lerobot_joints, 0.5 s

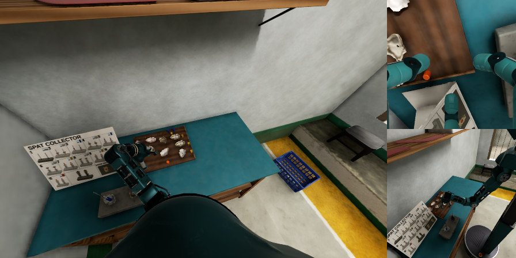R joints -42 23 96 -41 -99 -113, 472 248 143, 12 7 -99, -79 61 -5, 59, tips 0 -38 153, 33 19 152, -33 19 152. Torso joints 776. Base. Camera 107 -7 826, 64 -6 -77, -10 -100 0
{"j1.pos": -41.6, "j2.pos": 23.3, "j3.pos": 96.0, "j4.pos": -41.2, "j5.pos": -99.2, "j6.pos": -112.6, "grip.pos": 40, "thumb_x.pos": 0.0, "thumb_y.pos": -37.7, "thumb_z.pos": 152.8, "index_x.pos": 32.8, "index_y.pos": 19.0, "index_z.pos": 152.5, "middle_x.pos": -32.9, "middle_y.pos": 19.0, "middle_z.pos": 152.2, "t1.pos": 775.5, "forward.pos": 0.0, "left.pos": 0.0, "turn_left.pos": 0.0}

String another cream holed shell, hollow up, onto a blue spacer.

{"j1.pos": -32.2, "j2.pos": 30.3, "j3.pos": 75.6, "j4.pos": -41.5, "j5.pos": -98.8, "j6.pos": -96.9, "grip.pos": 40, "thumb_x.pos": 0.0, "thumb_y.pos": -37.8, "thumb_z.pos": 152.8, "index_x.pos": 33.0, "index_y.pos": 19.2, "index_z.pos": 152.4, "middle_x.pos": -33.1, "middle_y.pos": 19.2, "middle_z.pos": 152.1, "t1.pos": 775.6, "forward.pos": -0.1, "left.pos": 0.0, "turn_left.pos": 0.0}
